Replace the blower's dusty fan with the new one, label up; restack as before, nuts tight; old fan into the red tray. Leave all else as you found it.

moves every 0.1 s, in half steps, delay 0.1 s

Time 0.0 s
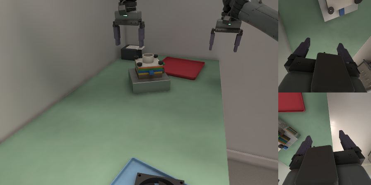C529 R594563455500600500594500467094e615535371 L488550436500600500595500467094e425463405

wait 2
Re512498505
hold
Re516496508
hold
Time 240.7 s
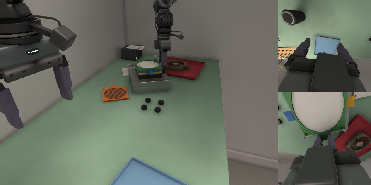C529 R528587477500600500482500598023e583481510 L454550321500600500552500585094e471463253

hold
hold
hold
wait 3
R500486500e499488502
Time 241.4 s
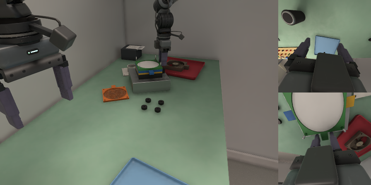C529 R528587477500600500482500598035e583481510 L454550321500600500552500585094e471463253

R496470499500496500500
R472462494500478500500
R444464489500460500500
R421476486500450500500
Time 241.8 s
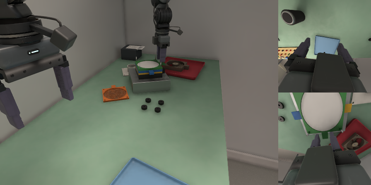C529 R519579475499600500462500592035e578478511 L454550321500600500552500585094e470463253

R407490483500444498500
R401496483500442498500e399500483
R403500482500444500500e404498478
R404506484500444500500e409502471
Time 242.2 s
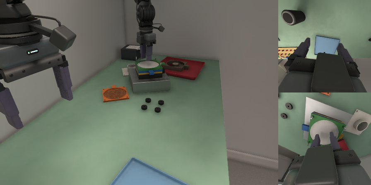C529 R501578472500600500430500571035e557478507 L454550321500600500552500585094e470463253

R405514482500444500500e411504464
R407524481500442502500
R412536484500442502500
R421550486500444500500
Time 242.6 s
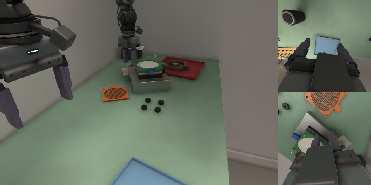C529 R480584468500600500406500534035e538480497 L454550321500600500552500585094e470463253

R427562487500444500500
R438568488500444502500
R448568490500448502500
R464558494500460502500
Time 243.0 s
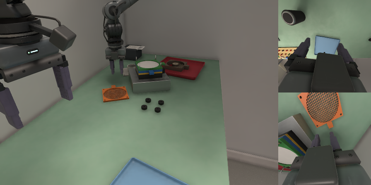C529 R466598465501600500400501493035e523487483 L454550321500600500552500585094e470463253

R474542496500472502500
R485526497500482502500
R491516498500490500500
R496508501500496500500
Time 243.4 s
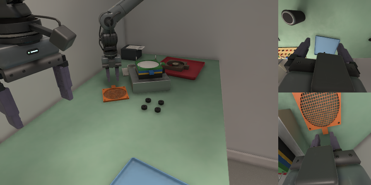C529 R462605464500600500403500477035e519490476 L454550321500600500552500585094e470463253

R498502500
hold
hold
hold
hold
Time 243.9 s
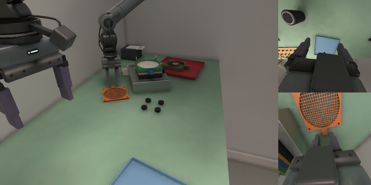C529 R461605464500600500403500477035e519490475 L454550321500600500552500585094e470463253

hold
R500514500
R500526500
R500534498
R500534500
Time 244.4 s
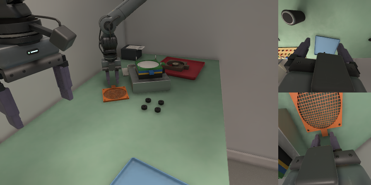C529 R461611464500600500403500477035e519494472 L454550321500600500552500585094e470463253

R500526500
R500516500
hold
hold
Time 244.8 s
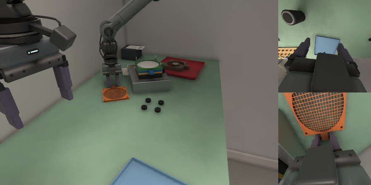C529 R461614464500600500403500477035e518497469 L454550321500600500552500585094e470463253

R500500500
hold
R500500500500500500465
hold
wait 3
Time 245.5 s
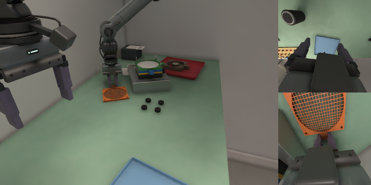C529 R461614464500600500403500477021e518497469 L454550321500600500552500585094e470463253

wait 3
R500494500
R500486500
R500462502
R500438502e504452544
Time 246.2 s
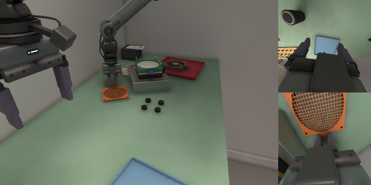C529 R461612464500600500403500477021e519494473 L454550321500600500552500585094e471463253

R505418505500502500500
R512406507
R520402514500502498500
R527406518500502498500
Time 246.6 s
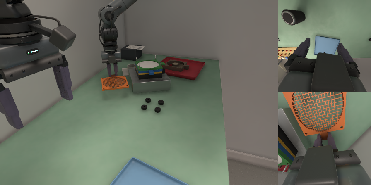C529 R463593465499600500403499478021e523480485 L454550321500600500552500585094e471463253

R543416527
R558432537500502498500
R573458546e567464556
R580480551498502500500e577474554
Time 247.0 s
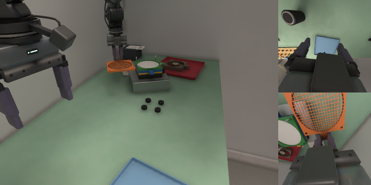C529 R474575472500600501402500479021e535470498 L454550321500600500552500585094e471463253

R585494556498504500500
R587500555
R583500554500502500500
R578500551
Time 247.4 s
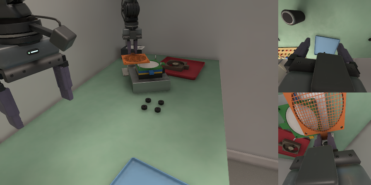C529 R493574484499600500402499481021e555468508 L454550321500600500552500585094e471463253

R561504539
R541510527500502498500
R522514513
R507514504
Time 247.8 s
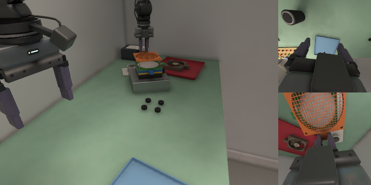C529 R505575492500600500402500482021e564468511 L454550321500600500552500585094e471463253

R500508502
hold
R500500500
hold
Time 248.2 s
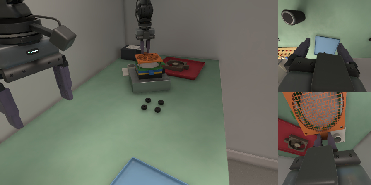C529 R505577493500600500402500482021e564468511 L454550321500600500552500585094e471463253

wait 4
R500500500
hold
R500504502
R500508502
R500512500
R500514498
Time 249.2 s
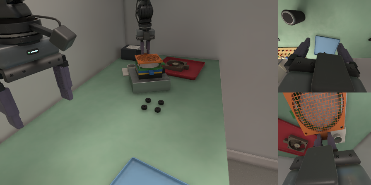C529 R505579493500600500402500482021e564469511 L454550321500600500552500585094e471463253

R500510498
hold
hold
R500500502
R500504502
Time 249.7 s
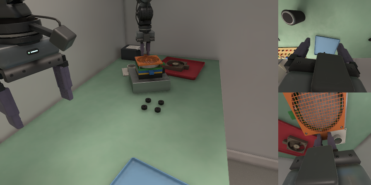C529 R505580493500600500402500482021e564470511 L454550321500600500552500585094e471463253

R500510500e496498499
R500512500
R498508500
hold
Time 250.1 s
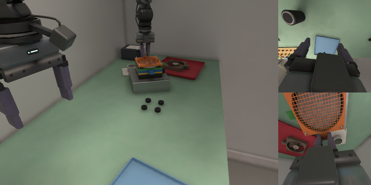C529 R505582493500600500402500482021e563470510 L454550321500600500552500585094e470463253

hold
hold
R502504500
R500510500
R500510500
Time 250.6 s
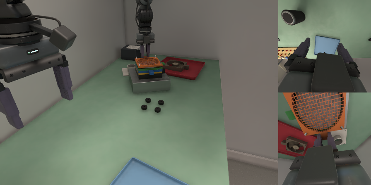C529 R505583493500600500402500482021e562471510 L454550321500600500552500585094e470463253

R500506500
hold
hold
hold
R500500500500500502514
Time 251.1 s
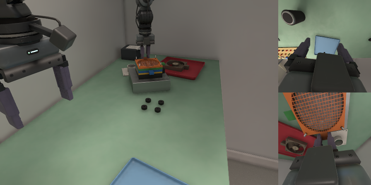C529 R505584493500600500402500482021e562471510 L454550321500600500552500585094e470463253

hold
hold
hold
hold
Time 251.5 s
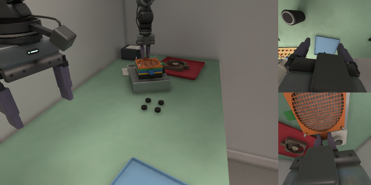C529 R505584493500600500402500482030e563471510 L454550321500600500552500585094e470463253

hold
hold
hold
R500486500500500500540
R497478505500500500540
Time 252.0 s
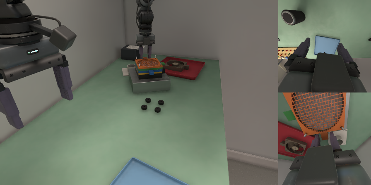C529 R505582493499600500402499482057e563471510 L454550321500600500552500585094e470463253

R479496526500500500528
R462524546
R448544558
R445552563
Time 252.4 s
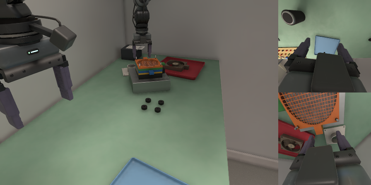C529 R496588504500600500402500482078e557473508 L454550321500600500552500585094e470463253

R450554564
R451552561
R460542549
R471530534
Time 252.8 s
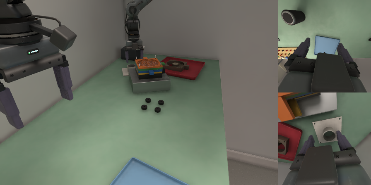C529 R487598514500600500402500482078e543482500 L454550321500600500552500585094e470463253

R483518523
R489510513
hold
hold
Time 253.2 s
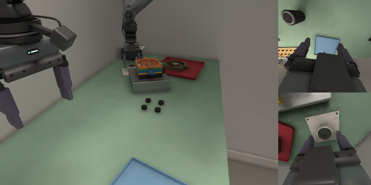C529 R484601518499600500402499482078e539485497 L454550321500600500552500585094e470463253

hold
hold
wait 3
R500514500
R499528502
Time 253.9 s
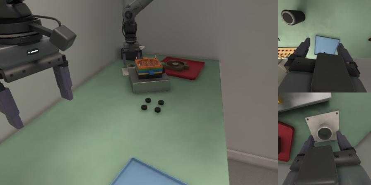C529 R484603518499600500402499482078e539486496 L454550321500600500552500585094e470463253

R500534500
R500532500
R500526500
R500516500
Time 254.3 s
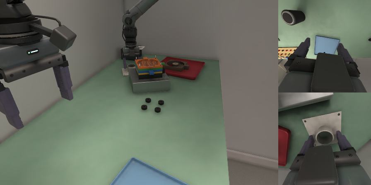C529 R484609518500600500402500482078e536491491 L454550321500600500552500585094e470463253

hold
R500502502
hold
hold
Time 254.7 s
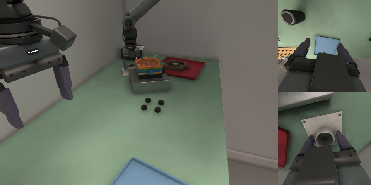C529 R484610518499600500402499482078e535492491 L454550321500600500552500585094e470463253

R498500499500500498460
R498500500500500498460
R500500500500500500460
hold
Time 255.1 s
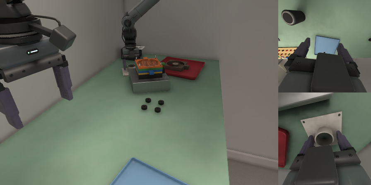C529 R484610518500600500402500482066e535492490 L454550321500600500552500585094e470463253

R500500500500500500460
R498500499500500500460
R500500500500500500490
R500500500500500500490
R500500500500500500490
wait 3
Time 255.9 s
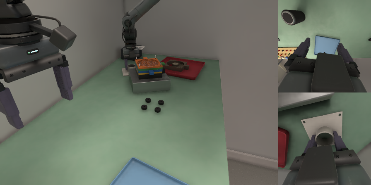C529 R484610518500600500402500482057e535492490 L454550321500600500552500585094e470463253

hold
R500494500
R500484500
R500462502
R502440500e524446541
R503418495e532432546
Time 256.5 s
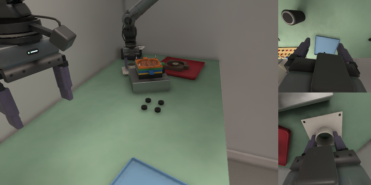C529 R484604518500600500402500482057e538485496 L454550321500600500552500585094e471463253

R506406490e539432544
R508402482e542434539
R516406472e541436533
R523416458
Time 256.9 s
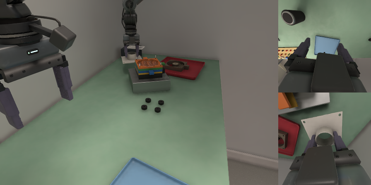C529 R486581514500600500402500482057e548470505 L454550321500600500552500585094e471463253

R532430443
R540456427
R544480417
R546494411
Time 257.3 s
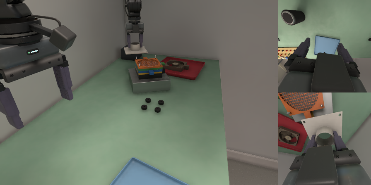C529 R493570501500600500402500482057e558464510 L454550321500600500552500585094e470463253

R548498410
R547500413
R542502420e504500501
R534506438e500502500
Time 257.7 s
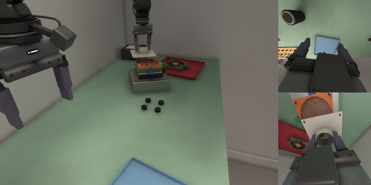C529 R504570481500600500402500482057e562465511 L454550321500600500552500585094e470463253

R523510458
R513512476
R502512493
R500508500
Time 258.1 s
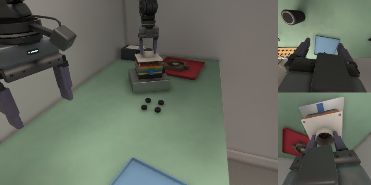C529 R509572473500600500402500482057e561467510 L454550321500600500552500585094e470463253

hold
R500500500
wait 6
R498502500
R498506500
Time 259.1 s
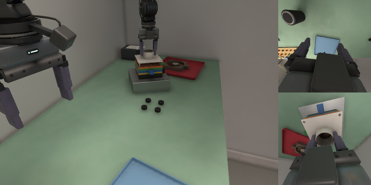C529 R508573474500600500402500482057e561468510 L454550321500600500552500585094e470463253

R500508500
R502512501
R502514501
R500510500
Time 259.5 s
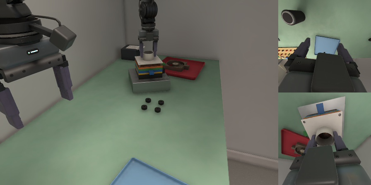C529 R509576474500600500402500482057e561469510 L454550321500600500552500585094e470463253

hold
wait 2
R500500500
R500504500
R500510500
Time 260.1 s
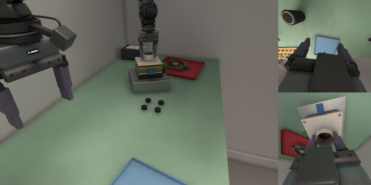C529 R509577474500600500402500482057e561470510 L454550321500600500552500585094e470463253

R500512500
R500508500
hold
hold
R500502500500500500515
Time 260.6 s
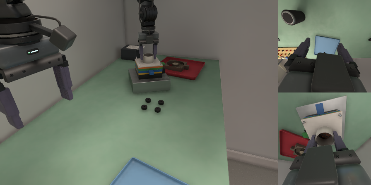C529 R508578474500600500402500482057e560470510 L454550321500600500552500585094e470463253

hold
hold
hold
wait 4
R500490500
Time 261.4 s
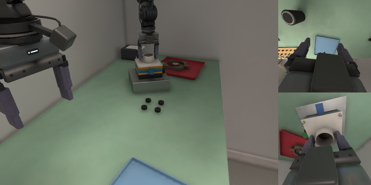C529 R508578474500600500402500482072e560471510 L454550321500600500552500585094e470463253

R500480500
R500470500
R499462496
R497458470500492500500
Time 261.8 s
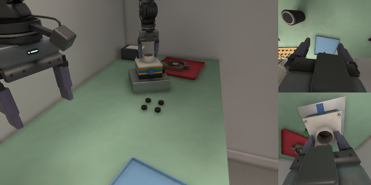C529 R508573474500600500402500482072e561468510 L454550321500600500552500585094e471463253

R494462440500482500500
R490488416500478500500e440500482
R489518404500478500500e421516470
R491542403500478500500
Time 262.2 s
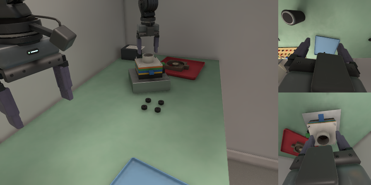C529 R507569456500600500405500468072e550468506 L454550321500600500552500585094e470463253

R492554407500478500500
R492562414500478500500
R491566418500478500500
R491570420500478500500
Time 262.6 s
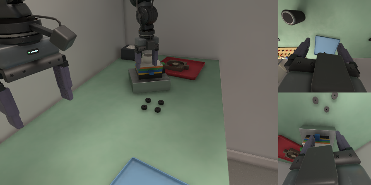C529 R505581439500600500411500454072e534480495 L454550321500600500552500585094e470463253

R491570420500478500500
R491568422500480500500e451550434
R493564428500480500500e459546434
R494552442500482500500e472538445
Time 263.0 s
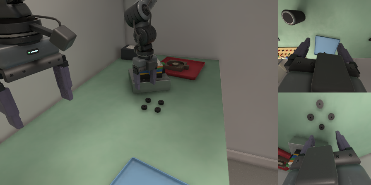C529 R504596421500600501420501440072e523492480 L454550321500600500552500585094e470463253

R496538456498488500500e482528459
R497524472499492502500
R498514484
R499506494500498500500
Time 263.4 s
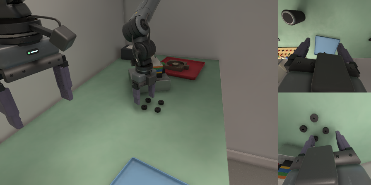C529 R503604412500600500426500433072e521496473 L454550321500600500552500585094e470463253

hold
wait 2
R500500500500500500463
hold
hold
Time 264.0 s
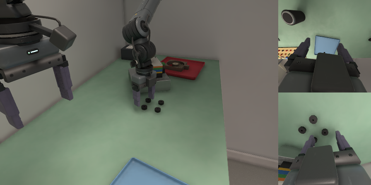C529 R503605412500600500426500432072e521496473 L454550321500600500552500585094e471463253

hold
hold
hold
hold
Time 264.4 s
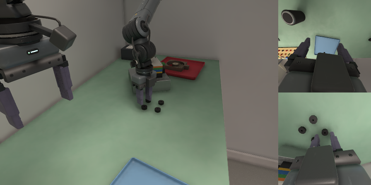C529 R503605412500600500426500433035e521496473 L454550321500600500552500585094e471463253

hold
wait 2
R500512500
R498524500500502500500
R500532498
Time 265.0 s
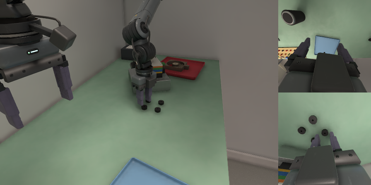C529 R503607412500600500426500433035e521498472 L454550321500600500552500585094e471463253

R500532498
R500526500
R498516500
hold
